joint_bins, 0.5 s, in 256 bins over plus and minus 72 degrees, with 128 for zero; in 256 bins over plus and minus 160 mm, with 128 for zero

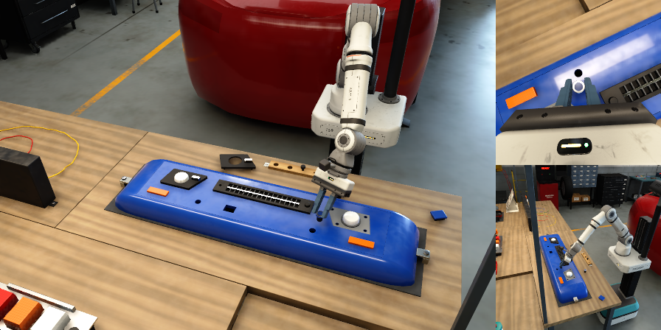R joints -10 36 103 -57 20 -98, 708 48 127, 53 -20 -83, -35 -94 0, 22. Torso joints 544. Base. Camera 1667 212 1060, -73 -30 -62, -36 93 -2

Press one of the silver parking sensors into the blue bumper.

131 135 117 137 128 116 23 128 128 128 128
